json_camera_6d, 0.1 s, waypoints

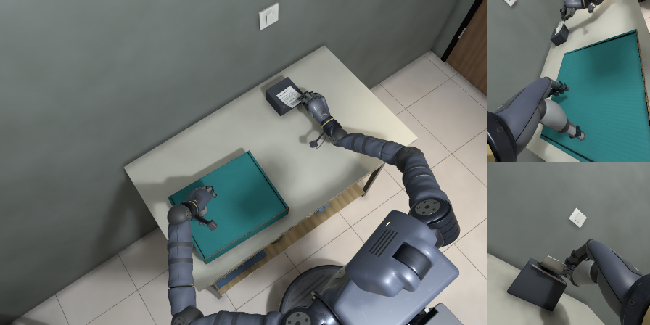R 239 -257 1650, -46 -48 74, -31 -70 -64, 0, tips 15 43 123, 21 54 125, 4 54 125, -13 49 122, -27 51 110. L -131 164 1440, 6 42 91, -40 84 -36, 96, tips 15 9 124, 21 -101 125, 4 -102 125, -12 -102 122, -28 -102 103. Base. Camera 2336, -6 -41 -91
{"right": {"position": [0.239, -0.257, 1.650], "rotation": [-0.830, 0.529, -0.176, -0.310, -0.700, -0.644], "gripper": 0.000, "thumb": [0.015, 0.043, 0.123], "index": [0.021, 0.054, 0.125], "middle": [0.004, 0.054, 0.125], "ring": [-0.013, 0.049, 0.122], "little": [-0.027, 0.051, 0.110]}, "left": {"position": [-0.131, 0.164, 1.440], "rotation": [0.917, 0.336, -0.216, -0.395, 0.844, -0.363], "gripper": 0.096, "thumb": [0.015, 0.009, 0.124], "index": [0.021, -0.101, 0.125], "middle": [0.004, -0.102, 0.125], "ring": [-0.012, -0.102, 0.122], "little": [-0.028, -0.102, 0.103]}, "base": [0.000, 0.000, 0.000]}

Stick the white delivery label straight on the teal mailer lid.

{"right": {"position": [0.251, -0.254, 1.606], "rotation": [-0.824, 0.535, -0.185, -0.308, -0.698, -0.647], "gripper": 0.001, "thumb": [0.016, 0.050, 0.121], "index": [0.020, 0.049, 0.123], "middle": [0.004, 0.051, 0.124], "ring": [-0.013, 0.049, 0.122], "little": [-0.027, 0.051, 0.110]}, "left": {"position": [-0.135, 0.163, 1.441], "rotation": [0.902, 0.366, -0.228, -0.427, 0.832, -0.355], "gripper": 0.087, "thumb": [0.015, 0.003, 0.124], "index": [0.021, -0.096, 0.125], "middle": [0.004, -0.097, 0.125], "ring": [-0.012, -0.097, 0.122], "little": [-0.028, -0.096, 0.106]}, "base": [0.000, 0.000, 0.000]}
